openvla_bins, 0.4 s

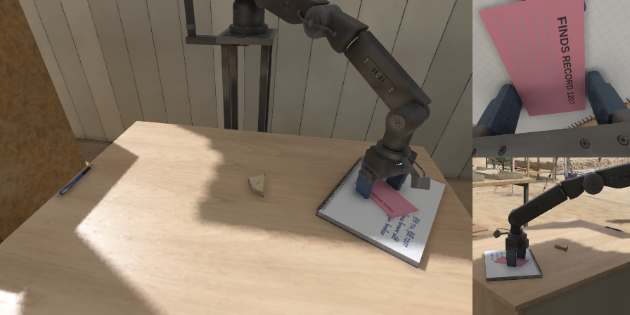R 351 71 660, 1 82 57, -95 18 -24, 82. Camera 465, -1 -82 -57

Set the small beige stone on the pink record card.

127 126 127 128 128 128 254
